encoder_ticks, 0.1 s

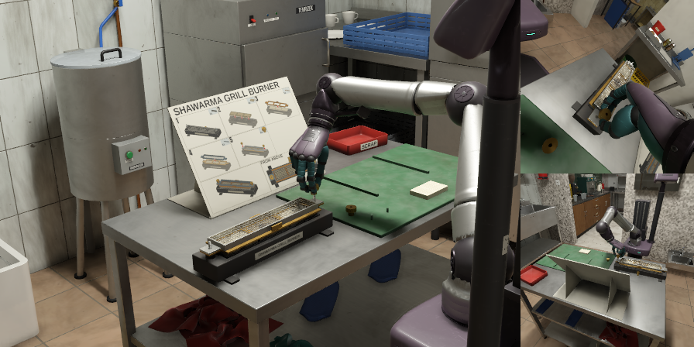R joints 45 49 67 68 -7 91 -94, 539 2 108, 0 0 -100, -30 95 0, 19, tips 13 29 124, 23 62 126, 6 64 125, -10 43 56, -22 42 51. Torso joints 478. Base. Camera -659 1035 751, 75 -55 -36, -60 -80 -5
2559,2601,2810,2822,1973,3086,977,19,13,29,124,23,62,126,6,64,125,-10,43,56,-22,42,51,478,0,0,2048

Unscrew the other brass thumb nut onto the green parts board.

2604,2559,2810,2834,2005,3057,1036,4,14,38,121,22,57,124,6,60,124,-11,42,56,-22,42,51,478,0,0,2048
